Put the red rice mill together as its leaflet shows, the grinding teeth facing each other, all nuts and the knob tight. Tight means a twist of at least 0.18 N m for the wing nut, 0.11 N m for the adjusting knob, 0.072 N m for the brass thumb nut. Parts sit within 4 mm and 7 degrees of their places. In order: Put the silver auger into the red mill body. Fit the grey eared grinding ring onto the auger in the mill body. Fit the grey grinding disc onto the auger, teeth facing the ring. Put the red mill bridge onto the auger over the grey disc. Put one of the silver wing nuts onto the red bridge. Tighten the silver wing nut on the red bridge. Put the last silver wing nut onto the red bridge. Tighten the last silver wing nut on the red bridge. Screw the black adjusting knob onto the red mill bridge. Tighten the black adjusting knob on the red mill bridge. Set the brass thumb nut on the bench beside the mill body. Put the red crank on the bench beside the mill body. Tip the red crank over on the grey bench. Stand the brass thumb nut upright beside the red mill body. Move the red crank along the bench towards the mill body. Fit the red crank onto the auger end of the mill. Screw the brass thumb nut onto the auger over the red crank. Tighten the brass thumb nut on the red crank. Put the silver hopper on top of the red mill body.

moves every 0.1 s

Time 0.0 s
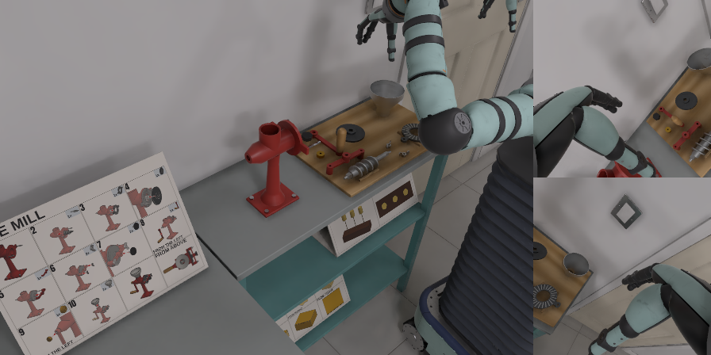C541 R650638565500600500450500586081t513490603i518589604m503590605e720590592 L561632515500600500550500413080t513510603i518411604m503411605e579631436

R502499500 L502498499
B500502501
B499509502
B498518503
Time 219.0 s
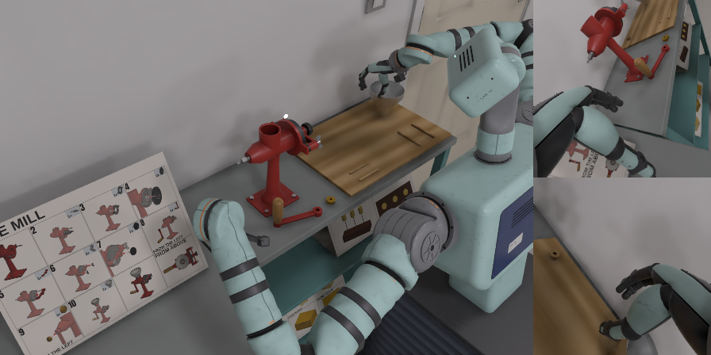C541 R578692569495599509425490566044t512511604i520568605m505567605e673645556 L484698427501600501498501400080t513510603i520411604m506411605e515694355

B497454500
B497452500
B497457500
B498470500
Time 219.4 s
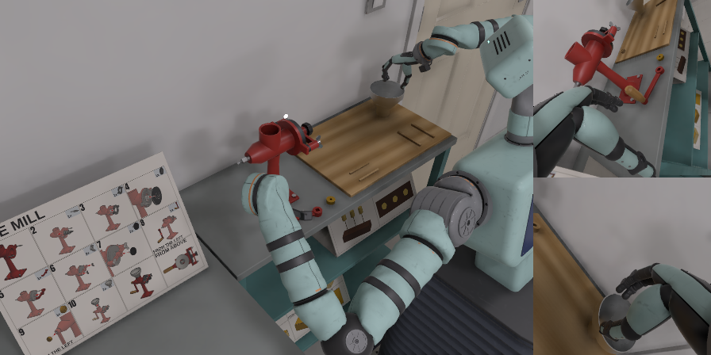C541 R597693582493599508425490566044t512511604i520568605m505567605e689645567 L502696440499600500498500400080t513510603i520411604m506411605e532694366

B499486500
hold
hold
R500498499
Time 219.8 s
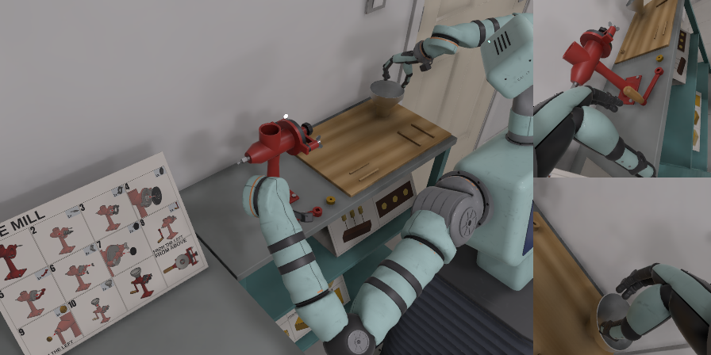C541 R596692582494599508425490566044t512511604i520568605m505567605e691645570 L502698439500600500498500400080t513510603i520411604m506411605e535694368

hold
hold
hold
hold
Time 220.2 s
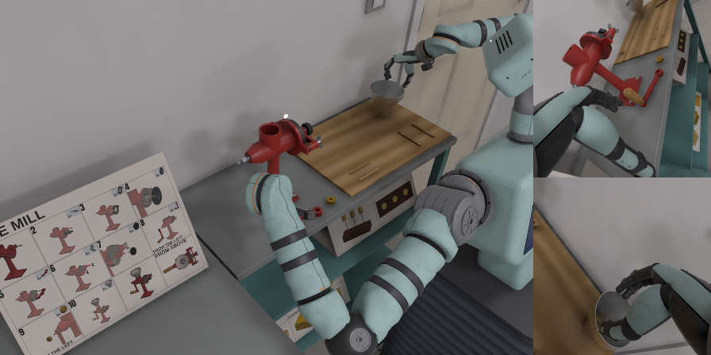C541 R597692582494599508425490566044t512511604i520568605m505567605e692645569 L503697440500600500498500400080t513510603i520411604m506411605e535694368

hold
L499501507501496501500t500496501i500508501m500505500
L498505516501492501500t500490501i500513501m500511500
L498514527500491501500t500489501i500514501m500512500
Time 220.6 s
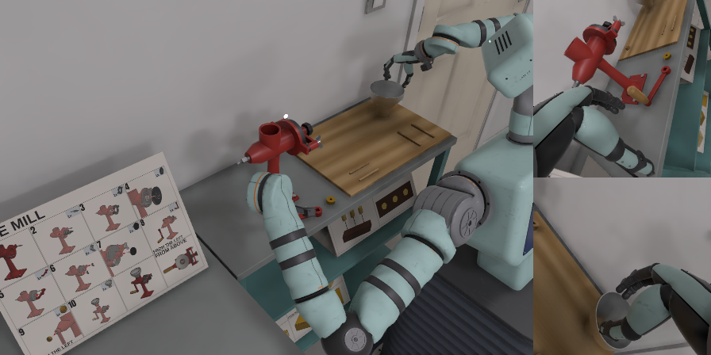C541 R597692582494599508425490566044t512511604i520568605m505567605e691645569 L502699443500600501504501400077t513507604i520418605m506415605e534695369

L499522537500491501500t500487500i500511500m500512500
L502518544501490500500t500489500i500510500m500512500e485511523
L505510547501490500500t500490500i500504500m500507500e480503526
L509499548501489501500t500494500i500504500m500505500e476489526
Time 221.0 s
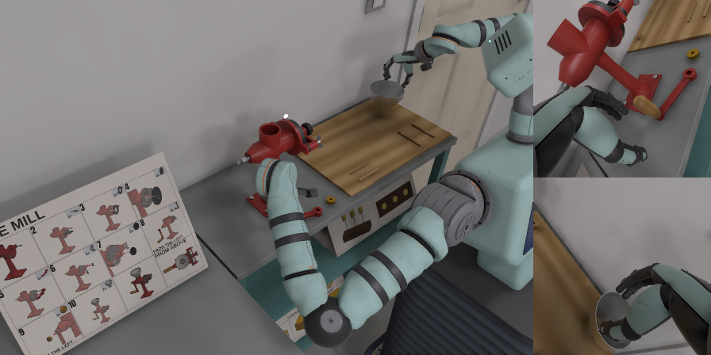C541 R596692582494599508425490566044t512511604i520568605m505567605e691645569 L502707464500600500520500402049t513492605i520431606m505430605e527697378

L511493545501487500500i500501500m500501500e475481526
L509497531501488500500t500491499i500505499m500505499
L506503516501492500500t500499500i500501500m500501500
L503503505501496500500t500492499i500504499m500505499
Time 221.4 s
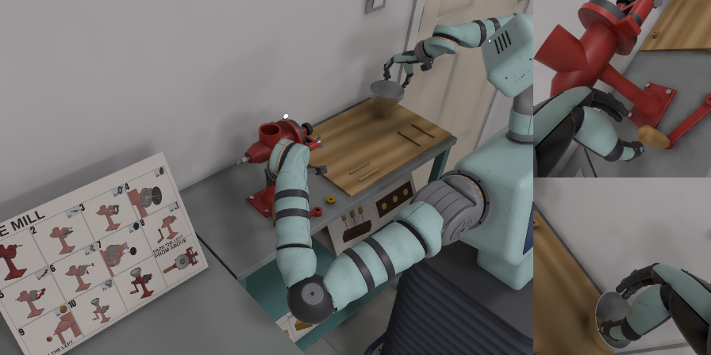C541 R597692582494600508425490566044t512511604i520568605m505567605e692645569 L505707476500600500534500406040t513486604i520434605m505433605e519691386

Lt500503500i500498500m500500501
hold
L501498500
L501499500m500499500
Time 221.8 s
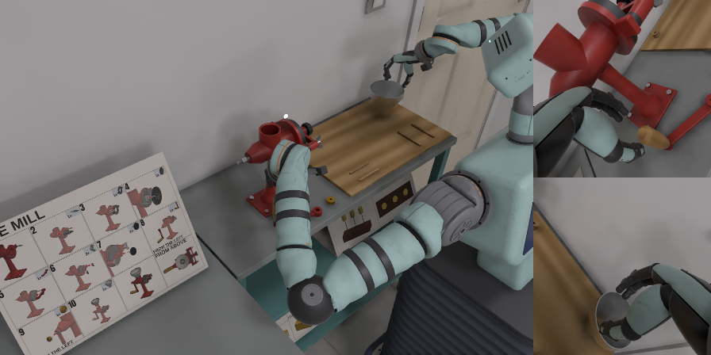C541 R597692582494599508425490566044t512511604i520568605m505567605e692645569 L505707476500600500535500406042t513488604i520433605m505433606e519691386

L501505500
L502512500
L502515500
L502516500
